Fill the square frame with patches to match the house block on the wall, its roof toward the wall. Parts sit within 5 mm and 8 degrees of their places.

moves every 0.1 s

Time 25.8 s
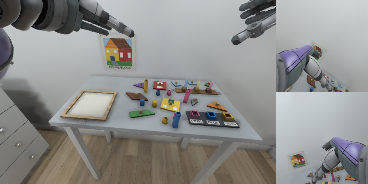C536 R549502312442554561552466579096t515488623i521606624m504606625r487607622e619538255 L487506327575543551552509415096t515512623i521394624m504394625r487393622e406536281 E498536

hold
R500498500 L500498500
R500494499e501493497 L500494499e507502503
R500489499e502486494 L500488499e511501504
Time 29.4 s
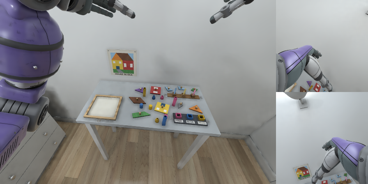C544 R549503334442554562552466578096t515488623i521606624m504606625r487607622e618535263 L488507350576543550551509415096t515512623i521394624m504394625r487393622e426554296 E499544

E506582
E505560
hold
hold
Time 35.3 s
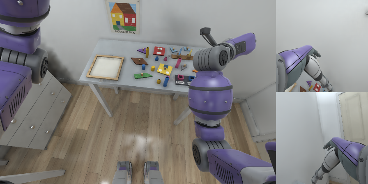C559 R592572348536556575590459487072t515488623i515606624m506544574r490540566e557599254 L490502354577543548549509413072t515512623i515394624m506456574r490460566e427549302 E500559

R508549478505517525500e486505488
R505543478504516521500e488504489
R504537478504516518500e490503491
R503531480503515514500e491502492
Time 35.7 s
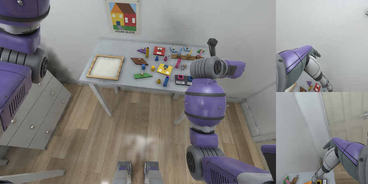C559 R594588339536561571593486465072t515488623i515606624m506544574r490540566e552601249 L490502354577543548549509413072t515512623i515394624m506456574r490460566e428549302 E500559

R501526484502512510500e493502493
R501519487502509508500e495501495
R501513490501507506500e496501497
R500507494500504503500
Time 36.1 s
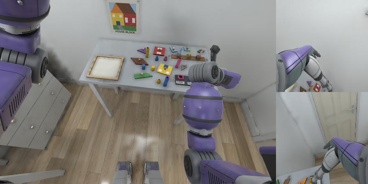C559 R595598333538564567587500451072t515488623i515606624m506544574r490540566e549602246 L490502354577543548549509413072t515512623i515394624m506456574r490460566e427549302 E500559

R500503498
hold
R500500500500500500500
hold
Rt500502501i500498501 Lt500498501i500502501
Rt500507502i500493502 L495502502t500493502i500507502
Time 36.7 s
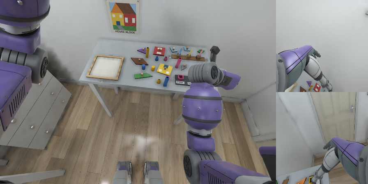C559 R595598332538564566587500450071t515488623i515605624m506544574r490540566e549602246 L490502354577543548549509413072t515512623i515395624m506456574r490460566e427549302 E500559

Rt500512501i500488501 L490505505t500488501i500512501
Rt500513500i500489500 L483513506499499501500t500487500i500511500
Rt500509500i500492499 L478522506498497501500t500491500i500508499
Ri500491500 L476532504497496502500i499509500
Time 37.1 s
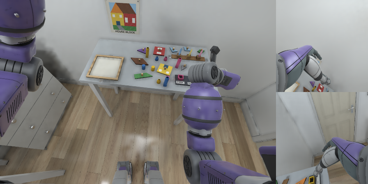C559 R595598332538564566587500450048t515504626i515589625m506544574r490540566e549602246 L482509357575545549552508415048t515497625i515411625m506456574r490460566e423553298 E500559

Ri499488500 L474540502496495503500t500496499i500512500
Rt500503498i500488500 L474544499497495503500t500491500i500511500
Rt500508499i500496500 L475547497497496502500t500490500i500504500e476527468
Rt500510500i500496500 L476548495497496502500t500490500i500504500
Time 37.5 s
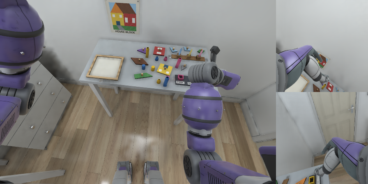C559 R595598332538564566587500450037t515509624i515578626m506544574r490540566e549602246 L471529356570550552557506418034t515488625i515422626m506456574r490460566e413565286 E500559

Rt500506500i500499500 L477548494497496502500t500501500i500504500
Rt500507500i501489499m500500499r500500499 L478548492497497502500t501489498i502517497m500500498r500500498
Rt500499500i500499500m499500500 L479549491497497502500t500498500i500501500m500501500r500500501
Rt500504500m499500500 L479550490497496502500i500497500m500500501r500500501e483516457
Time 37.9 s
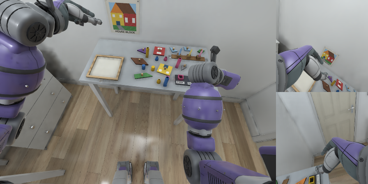C559 R595598332538564566587500450029t515515624i515573625m506544574r490540566e549602246 L461551353565554553561504421024t515482624i516430625m506457574r490460566e405575269 E500559

Rm500500501 L479549488497496502500t500501500i499492501m500500501
Rr500500501 L479549487497497502500t500499500
R500500500 L480548486497497502500
L480549484497496502500
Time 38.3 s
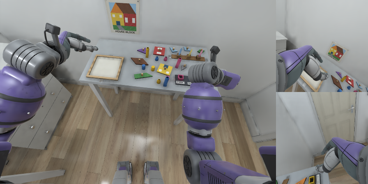C559 R595598332538564566587500450026t515518624i515575626m506544575r490540566e549602246 L453570348562558554564503423026t515482624i515425625m506456574r490460566e400581250 E500559

L480547483497496502500
L480547482496496502500e496502460
L480545481496496502500e497500463
L481542480496496502500e500500465
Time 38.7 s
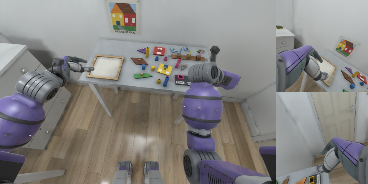C559 R595598333538564567587500450026t515518624i515575626m506544575r490540566e549602246 L444590340557562554568501427026t515482625i515425625m506456574r490460566e398582232 E500559

L483537480497496501500e501500468
L487526484
L490520487499499501500
L495509493
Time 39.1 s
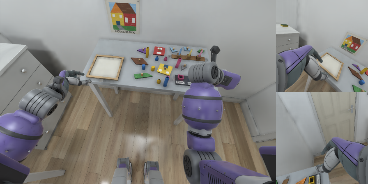C559 R595598332538564567587500450026t515518624i515575626m506544575r490540566e549602246 L438603332554564554571500429026t515482625i515425625m506456574r490460566e398581220 E500559

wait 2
L500500500
hold
B503501495
B508503487
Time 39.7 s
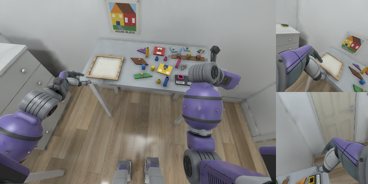C559 R595598332538564566587500450026t515518624i515575626m506544575r490540566e549602246 L437603332554564554571500429026t515482625i515425625m506456574r490460566e398581220 E500559

B514506476
B519508467
B525510457
B530512449
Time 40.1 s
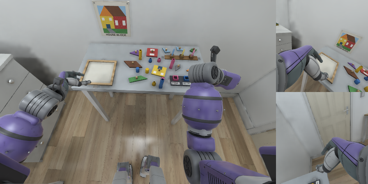C559 R595598332538564567587500450026t515518624i515575626m506544575r490540566e549602246 L437603332554564554571500430026t515482625i515425625m506456574r490460566e399581220 E500559

B534514442
B538515435
B542515429
B544516426
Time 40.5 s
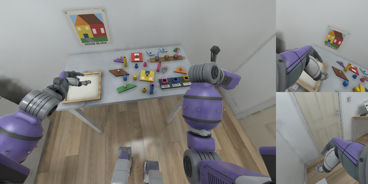C559 R595598332538564567587500450026t515518624i515575626m506544575r490540566e549602246 L438603332554564554571500430026t515482625i515425625m506456574r490460566e399581220 E500559

B546517422
B547517420
L500500500 B547517420
B546516422
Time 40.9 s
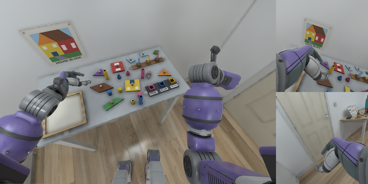C559 R595598332538564567587500450026t515518624i515575626m506544575r490540566e549602246 L438603332554565554571500430026t515482625i515425625m506456574r490460566e399581219 E500559

B545516423
B542515429
B540515433
B536514438
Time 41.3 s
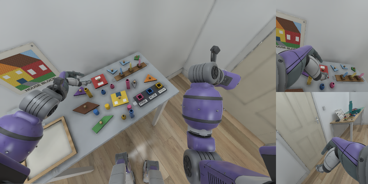C559 R595598332538564567587500450026t515518624i515575626m506544575r490540566e549602247 L438603332554565554571500430026t515482625i515425625m506456574r490460566e398581224 E500559

B531512447
B527510454
B520508464
B515507473
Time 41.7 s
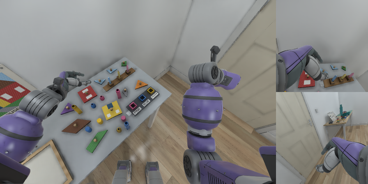C559 R595598332538564566587500450026t515518624i515575626m506544575r490540566e549602246 L437603331554565554571500430026t515482625i515425625m506456574r490460566e399581219 E500559

B509504484
hold
hold
hold
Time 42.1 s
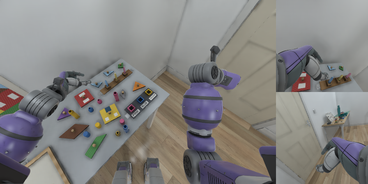C559 R595598332538564566587500450026t515518624i515575626m506544575r490540566e549602246 L437603332554565554571500429026t515482625i515425625m506456574r490460566e398581219 E500559

hold
hold
hold
hold
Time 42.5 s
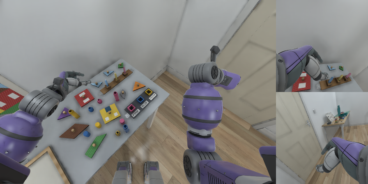C559 R595598332538564566587500450026t515518624i515575626m506544575r490540566e549602246 L437603332554565554571500429026t515482625i515425625m506456574r490460566e398581219 E500559

hold
L502498505
L505497511500501501500
L509500520499502501500
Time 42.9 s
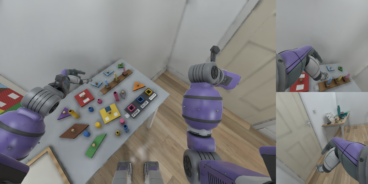C559 R595598332538564566587500450026t515518624i515575626m506544575r490540566e549602246 L439602335554565554570500429026t515482625i515425625m506456574r490460566e399582222 E500559

L512505528498502501500
L515510536499503501500
L518515542499503501500
L519519543499502501500e521511542
